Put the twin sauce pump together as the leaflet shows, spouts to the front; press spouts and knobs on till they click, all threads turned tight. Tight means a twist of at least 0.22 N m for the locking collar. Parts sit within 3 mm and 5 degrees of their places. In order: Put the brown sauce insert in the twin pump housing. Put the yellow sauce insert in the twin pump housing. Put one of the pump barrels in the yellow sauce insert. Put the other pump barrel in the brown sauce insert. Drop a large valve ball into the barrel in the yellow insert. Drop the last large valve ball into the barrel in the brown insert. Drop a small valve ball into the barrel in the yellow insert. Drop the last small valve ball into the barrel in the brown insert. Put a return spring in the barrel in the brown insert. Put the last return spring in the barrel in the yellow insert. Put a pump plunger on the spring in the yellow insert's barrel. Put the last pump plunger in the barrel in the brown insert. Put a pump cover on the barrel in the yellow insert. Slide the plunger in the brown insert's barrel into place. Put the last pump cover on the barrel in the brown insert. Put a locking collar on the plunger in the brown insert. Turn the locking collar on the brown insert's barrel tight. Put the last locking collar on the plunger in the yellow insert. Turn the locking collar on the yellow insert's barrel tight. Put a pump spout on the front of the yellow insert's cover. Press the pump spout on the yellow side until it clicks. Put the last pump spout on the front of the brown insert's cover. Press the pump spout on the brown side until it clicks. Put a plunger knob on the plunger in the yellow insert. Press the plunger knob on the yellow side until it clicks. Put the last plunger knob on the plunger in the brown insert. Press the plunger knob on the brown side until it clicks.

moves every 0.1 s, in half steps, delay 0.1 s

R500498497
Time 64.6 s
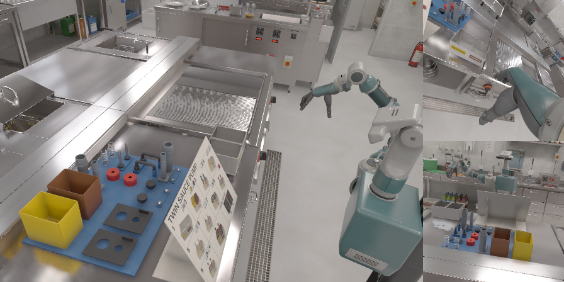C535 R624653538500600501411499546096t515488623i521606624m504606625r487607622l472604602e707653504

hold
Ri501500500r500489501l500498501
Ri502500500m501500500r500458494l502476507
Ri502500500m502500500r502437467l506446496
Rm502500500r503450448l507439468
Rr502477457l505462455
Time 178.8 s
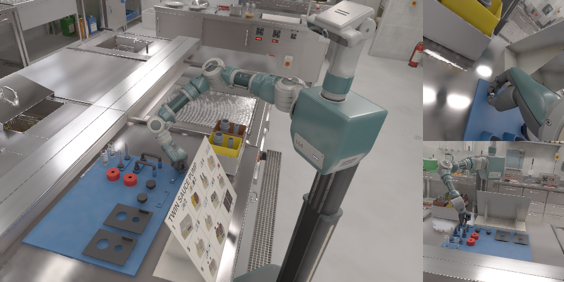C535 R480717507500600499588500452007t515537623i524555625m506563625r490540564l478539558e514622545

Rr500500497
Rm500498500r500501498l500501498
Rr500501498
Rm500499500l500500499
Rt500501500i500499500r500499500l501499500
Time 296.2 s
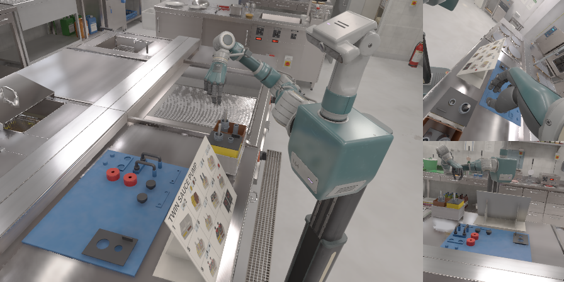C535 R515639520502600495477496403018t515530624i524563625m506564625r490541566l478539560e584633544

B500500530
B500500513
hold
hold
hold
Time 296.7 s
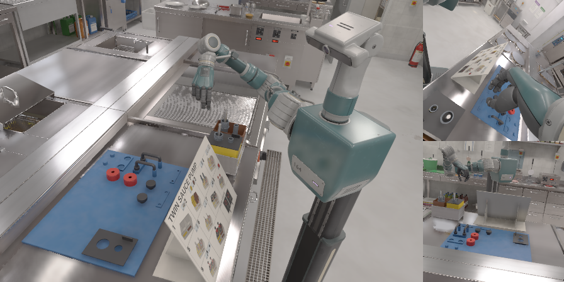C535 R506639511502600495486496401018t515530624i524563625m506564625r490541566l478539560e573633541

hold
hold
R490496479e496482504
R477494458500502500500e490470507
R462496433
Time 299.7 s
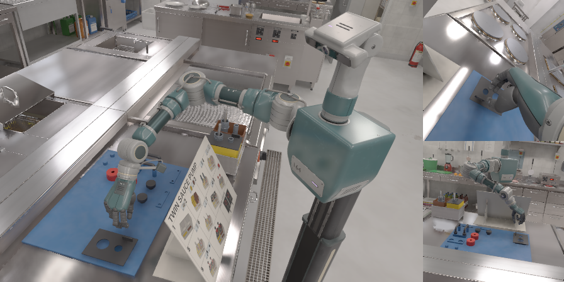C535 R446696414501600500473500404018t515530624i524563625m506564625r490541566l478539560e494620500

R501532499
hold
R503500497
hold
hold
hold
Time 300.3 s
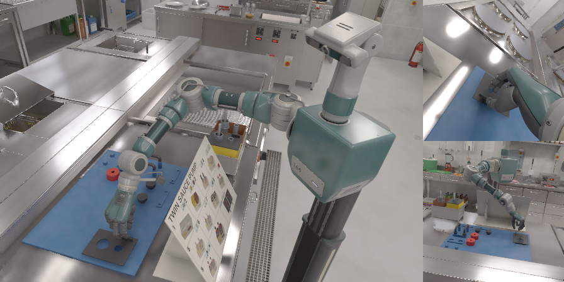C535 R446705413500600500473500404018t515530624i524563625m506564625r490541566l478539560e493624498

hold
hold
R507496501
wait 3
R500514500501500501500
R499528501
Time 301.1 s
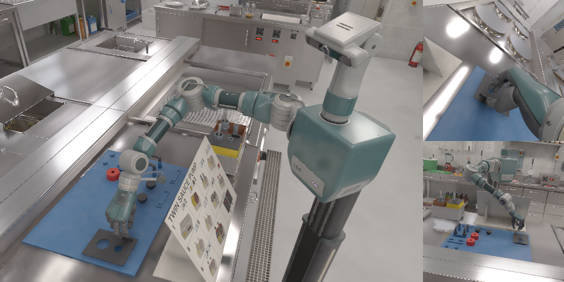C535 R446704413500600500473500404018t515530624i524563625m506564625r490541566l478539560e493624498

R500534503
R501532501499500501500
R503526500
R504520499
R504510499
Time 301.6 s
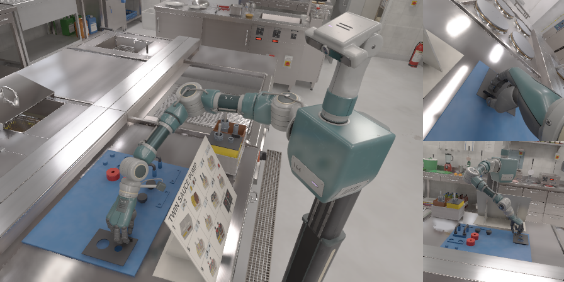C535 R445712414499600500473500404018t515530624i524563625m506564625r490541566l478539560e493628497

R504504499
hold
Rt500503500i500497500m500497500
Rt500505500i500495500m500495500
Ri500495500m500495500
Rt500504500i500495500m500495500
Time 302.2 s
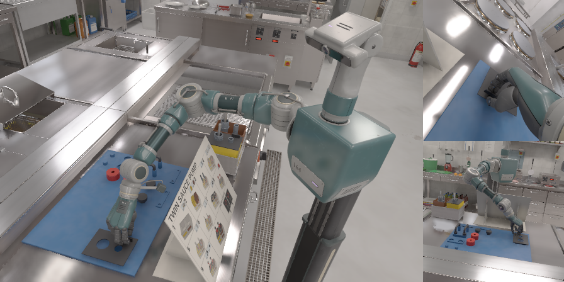C535 R445713414499600500473500404013t515533624i524561626m506561625r490541566l478539560e493629496

Rt500504500i500495500m500495500
Rt500504500i500494500m500495500
Rt500504500i500494500m500495500
Rt501509497i499495498m499496498r500500499l501500499
Rt504530486i496486493m499487492r500500497l501500498
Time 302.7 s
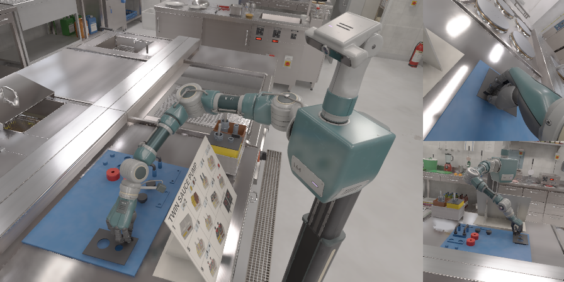C535 R445713414499600500473499404003t515537625i524554626m507555626r490541566l478539560e493629496

Rt507546470i494478487m498479485l501500497
Rt508548465i494475485m497476484r500500497
Rt508548465i494474485m496476484r500500497l501500497
Rm497475484r500500497
Rt509547466r500500497l501500498
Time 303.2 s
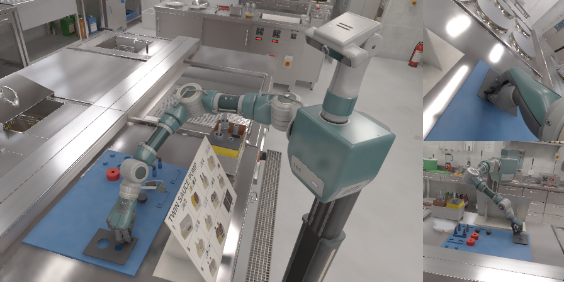C535 R445713414499600500473499404000t515540623i523553625m507554625r490540562l479539556e493629496

Rr500500497l500500498
R504496499
R504478499r500501497l500501498
R503456500e499476507
R501432499e500466511
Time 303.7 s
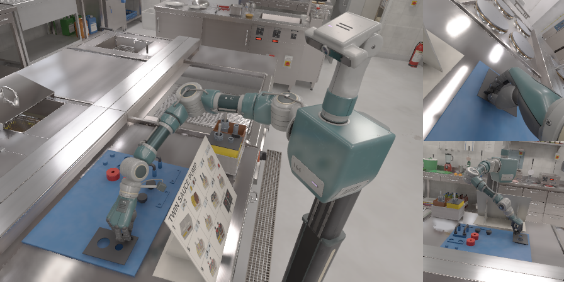C535 R445711414499600500473499404000t515540623i523553625m507554625r490541558l479540553e493628497

R501418499m497474482r499501499l500501499e503464514
R503422497e506468517
R503440500
R504466499r500501499l500501499
hold
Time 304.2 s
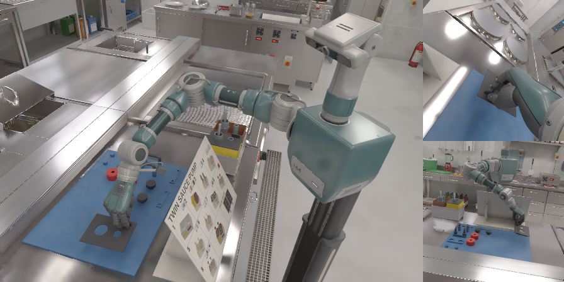C535 R445694414499600500473499404000t515541623i524553625m507554625r490542557l479541552e494620501

R503496497
hold
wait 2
B500500495
B500500483
B499500465
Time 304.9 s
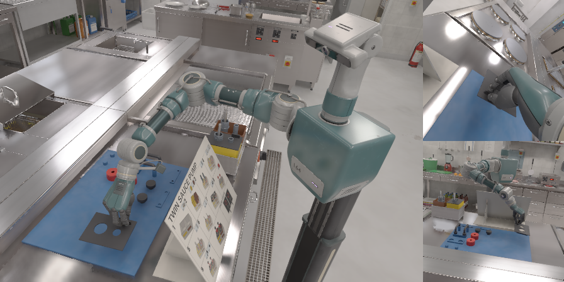C535 R445693414499600500473500404000t515541623i524553625m507554625r490542556l478542551e494619501

R504496501 B498499448
B498499436
B498499430
B498500430
B498500435
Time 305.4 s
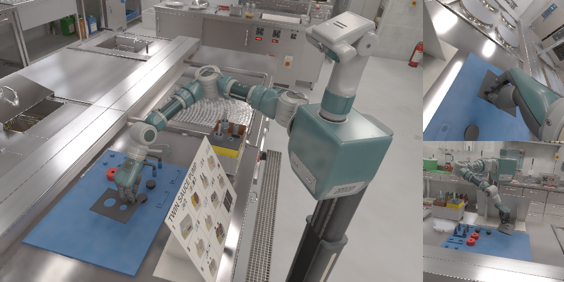C535 R446693443499600500456500410000t515541623i524553625m507554625r490542556l478542551e510619519

B499500447
B499500462
B499500481
hold
hold
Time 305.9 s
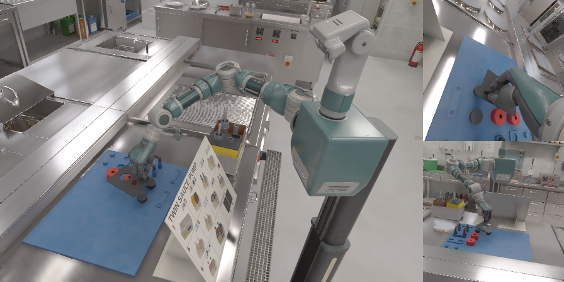C535 R451693469499600500441499419000t515541623i524553625m507554625r490542556l478542551e527619533

hold
hold
hold
R506476500
R509452503t508546467m497474481r500501500
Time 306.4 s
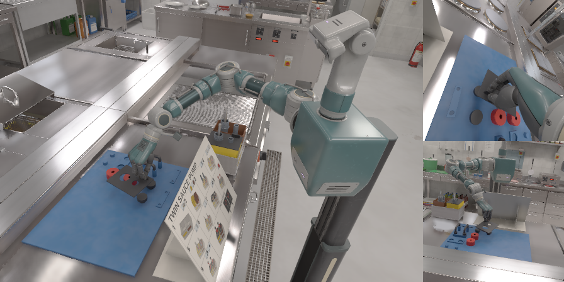C535 R451693468499600500442500419000t515541623i524553625m507554625r490542556l478542551e527619533

R521428515500498500500
R537418531500496500500
R552416547499496501500
R562424557499494501500
R570436563499492501500
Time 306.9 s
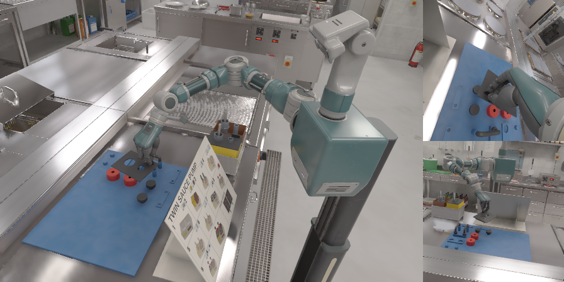C535 R458677474499600500443499418000t515541623i524553625m507554625r490543556l478542551e536614540

R576446565500492500500
R577454569499492499500
R580462572499492499500
R582468574497492500500
R582470574499492501500
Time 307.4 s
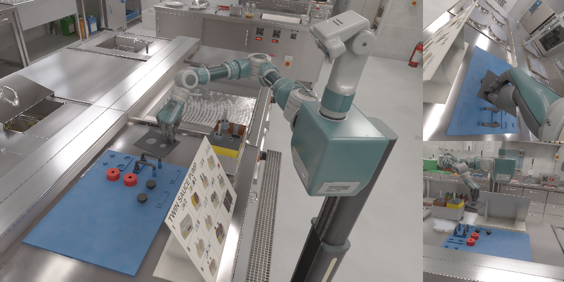C535 R476664492498600498449497414000t515541623i524553625m507554625r490543556l478542551e560614550

R583474575499492501500
R583476575499492499500e595516506
R583482575499492499500e590520499
R583484575499492499500e590522496
R585486576497492500500e585520490
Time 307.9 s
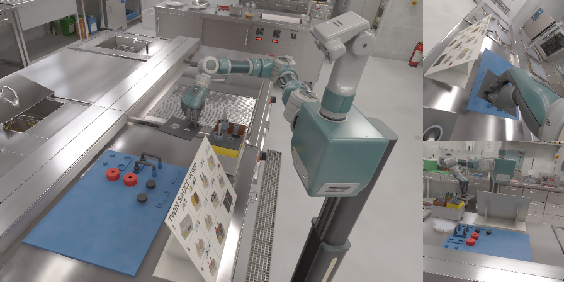C535 R497658511497600497455496411000t515541623i524553625m507554625r490543556l478542551e585617553

R586488578497492500500
R583492578500492500500
R585494576500492500500
R583496578499492499500
R583498578497492500500
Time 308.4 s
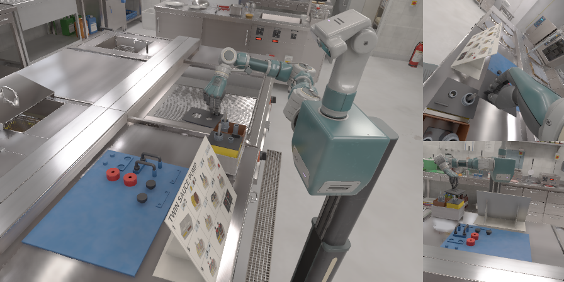C535 R518655531496600495461494408000t515541623i524553625m507554625r490543556l478542551e605622550

R583502578499490499500e544510484
R585506576499490499500e538512484
R579510574499492499500
R573514568499494499500e522488491
R557520553499494499500e517480494
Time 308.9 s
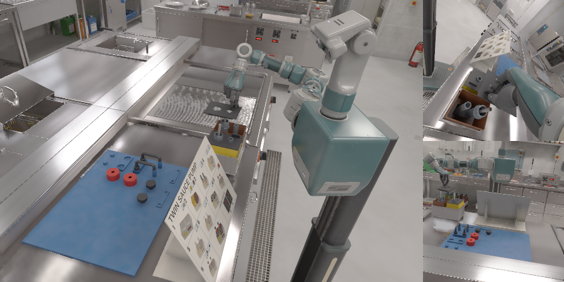C535 R539656550496600492468492406000t515541623i524553625m506554625r490543556l478542551e617624545

R540522536e513482496
R519516518
R506506506
R499500499
hold
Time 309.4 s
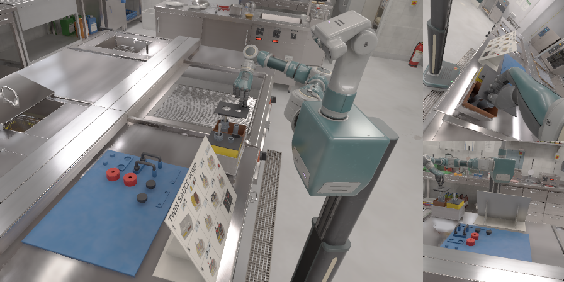C535 R549661559497600491470491405000t515541623i524553625m506554625r490543556l478542551e620621544

hold
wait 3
R496498496
R494500494
R496500496
hold
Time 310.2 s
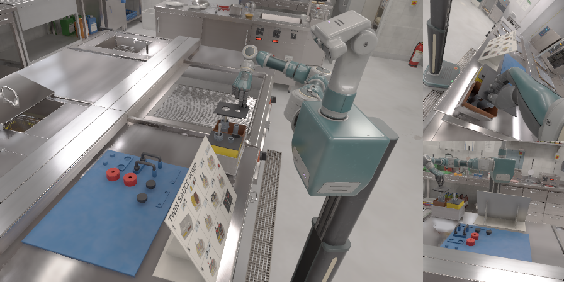C535 R548661559497600492470491405000t515541623i524553625m506554625r490543556l478542551e620621544

hold
R500498497501498501500
R500502494504500501500t508546468i493473484m497473480
R503508491508500500500
R504510490510500501500
R503514491510500501500
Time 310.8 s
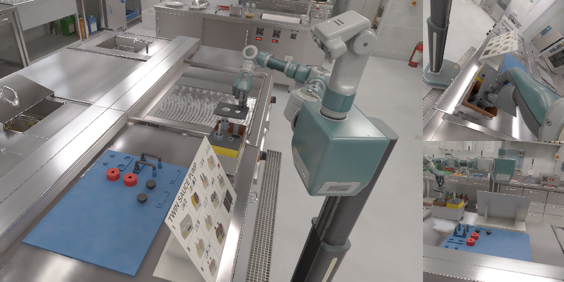C535 R548662558497600494471494405000t515541623i524553625m506554625r490543556l478542551e621621544

R501528493507500501500
R500542497
R500544497
R499536499
R499524496
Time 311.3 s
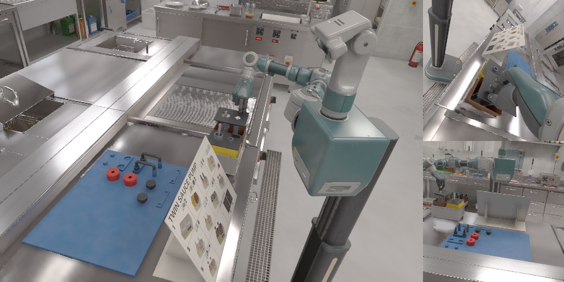C535 R549670558496600499471498404000t515541623i524553625m506554625r490543556l478542551e623622542

R500516497
R500508497
R500504497
hold
hold
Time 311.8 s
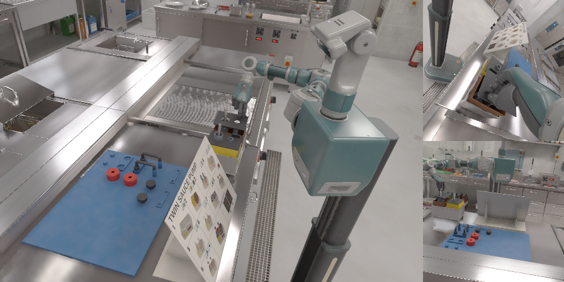C535 R549674558496600499471498404000t515541623i524553625m506554625r490543556l478542551e623623542

hold
R497502497500502500500
R497506497500504500500
R497508497
R500506497
R500504500
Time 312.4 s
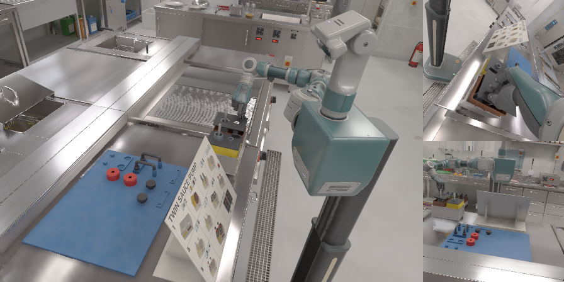C535 R548675558496600499469498405000t515541623i524553625m506554625r490543556l478542551e623623542

hold
R500498503
R500498503
R501500501
R500504497
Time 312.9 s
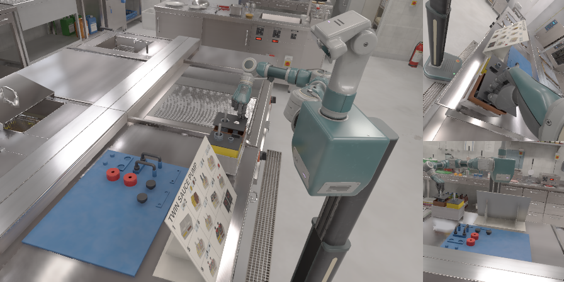C535 R548676559496600499469498405000t515541623i524553625m506554625r490543556l478542551e623623542

R500506497
R500508497
R499510499
R499510499497500500500
R499510499493500502500
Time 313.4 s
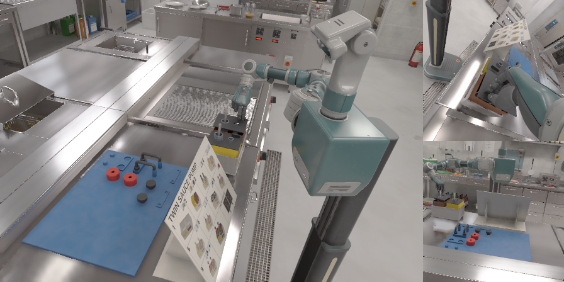C535 R549678559496600499469498405000t515541623i524553625m506554625r490543556l478542551e623624542

R500510500489500503500
R500508500492500503500
hold
hold
hold
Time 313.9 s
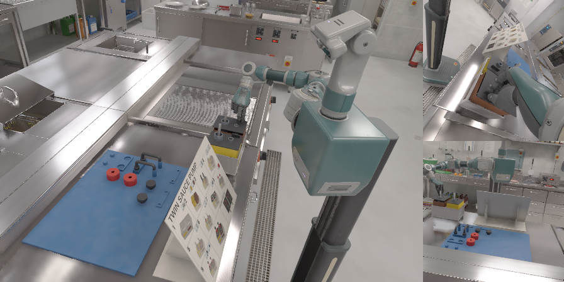C535 R549680559494600493469492405000t515541623i524553625m506554625r490543556l478542551e622625543

hold
R503502497493500502500
R503504497489498503500
R501506496490498504500
R500506497t509545469
R500508497
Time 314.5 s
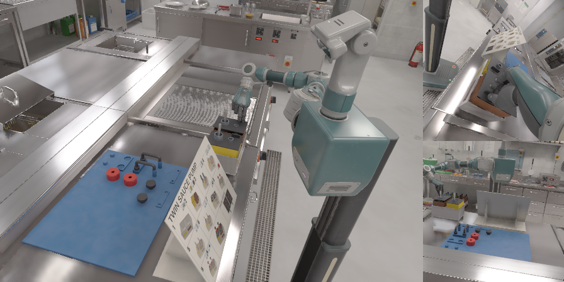C535 R549681559493599488470486405000t515541623i524553625m506554625r490543556l478542551e621626543

R500510497
R499512496
R500510497
R500508497
hold
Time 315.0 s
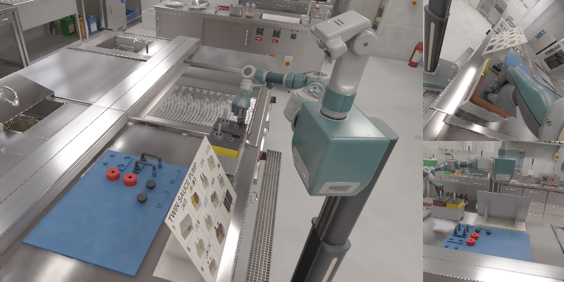C535 R549684559492599487471486406000t515540623i524553625m506554625r490543556l478542551e621626543

hold
hold
hold
hold
Rt504528486i496484492m498484490
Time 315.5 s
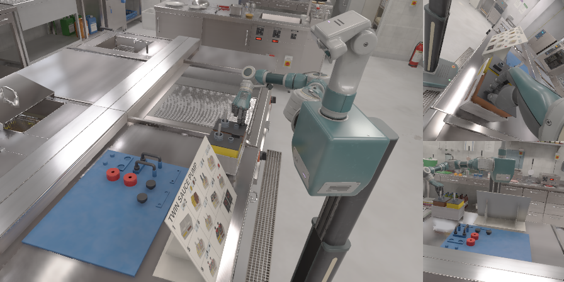C535 R549684558492599487470486406000t515540623i524553625m506554625r490543556l478542551e621627543

Rt500503499i500498499m500498499
Rt500499500i499501500m500501500
R500500497t499499500i498502500m499501500
Rt500499500i499502500m499502500
Rt500498500i500502500m500502500
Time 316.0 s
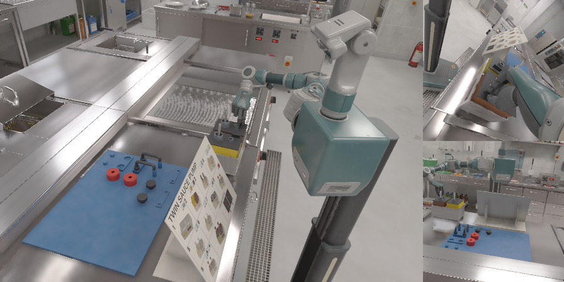C535 R549684558492599487471486406003t515538624i524555626m507556626r490543556l478542551e621627543

Rt500494500i500507500m500507500r500499502l500499501
Rt500494500r500500504l501498505
Rm500504500r500499504l500499504
Rr500497505l500499503
Rm500502500r500497504l500500502
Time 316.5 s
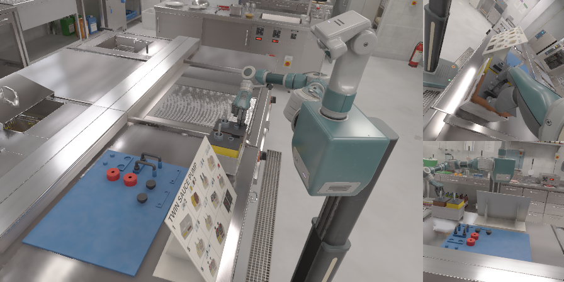C535 R549684559492599487470486406015t515532624i524562625m507561625r490543560l479540554e621627543

Rr500499504
Rm499502500r500501503l500500502
R500500497500500497500r500500502
Rl500500502
R497500497r500500501
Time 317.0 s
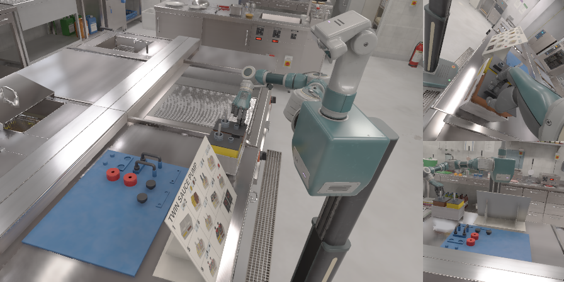C535 R549684559493599487470486406017t515531624i524563625m506562625r490540565l478540557e621627543

Rm500501501
R497494497
R499474496m501502501l501499501
R497450494t500495501i500505500m501506501e500500500
R489422492501502501500t500490501i500510500m500510500e499494501
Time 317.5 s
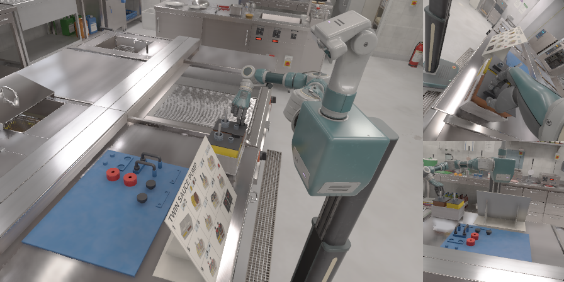C535 R549682559494599487470486406017t515531624i524563625m506563626r490540566l478540559e620626543

R477406483501506501500t500485500i500515500m500514499
R457408470501510499500t500483500i500517500m500516500
R436420457501514499500m500512500
R420434448501518499500t500493500m500506500
R413446443501520499500
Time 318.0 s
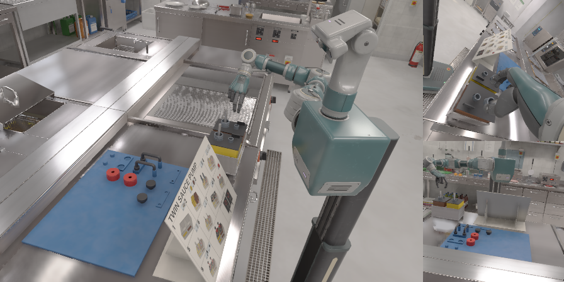C535 R541662554493599489464487407056t515512625i524582626m506583626r490540566l479539559e619623544

R410458441501522499500
R407468438501522499500
R406476436504524499500
R406484436504524499500
R406490436503524500500e435490518
